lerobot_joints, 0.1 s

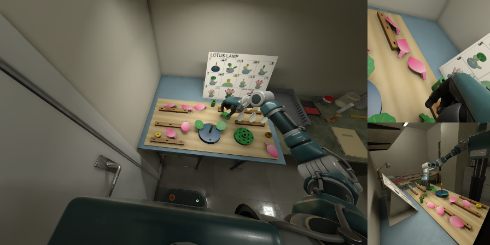R joints 39 46 -43 85 74 -57 -18, 584 -190 100, -6 10 -99, 77 64 1, 18, tips 15 23 125, 15 69 126, 6 44 74, -10 40 66, -21 39 60. Torso joints 797. Base. Head 7 58. Camera 123 3 684, 53 6 -85, 11 -99 0
{"j1.pos": 38.7, "j2.pos": 46.3, "j3.pos": -43.4, "j4.pos": 85.4, "j5.pos": 74.1, "j6.pos": -56.5, "j7.pos": -18.0, "grip.pos": 19, "thumb_x.pos": 15.1, "thumb_y.pos": 23.4, "thumb_z.pos": 125.0, "index_x.pos": 15.2, "index_y.pos": 69.2, "index_z.pos": 125.6, "middle_x.pos": 6.5, "middle_y.pos": 43.9, "middle_z.pos": 74.2, "ring_x.pos": -9.7, "ring_y.pos": 39.9, "ring_z.pos": 66.3, "little_x.pos": -21.3, "little_y.pos": 38.8, "little_z.pos": 59.7, "t1.pos": 797.2, "forward.pos": 0.0, "left.pos": 0.0, "turn_left.pos": 0.0, "pan.pos": 6.5, "tilt.pos": 57.7}

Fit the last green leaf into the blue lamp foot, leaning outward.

{"j1.pos": 36.4, "j2.pos": 46.9, "j3.pos": -41.5, "j4.pos": 87.5, "j5.pos": 59.0, "j6.pos": -53.5, "j7.pos": 11.0, "grip.pos": 19, "thumb_x.pos": 14.9, "thumb_y.pos": 23.4, "thumb_z.pos": 125.0, "index_x.pos": 15.1, "index_y.pos": 69.1, "index_z.pos": 125.6, "middle_x.pos": 6.5, "middle_y.pos": 44.1, "middle_z.pos": 73.8, "ring_x.pos": -9.7, "ring_y.pos": 39.9, "ring_z.pos": 66.3, "little_x.pos": -21.4, "little_y.pos": 38.8, "little_z.pos": 59.6, "t1.pos": 797.3, "forward.pos": 0.1, "left.pos": 0.0, "turn_left.pos": 0.0, "pan.pos": 6.5, "tilt.pos": 57.7}
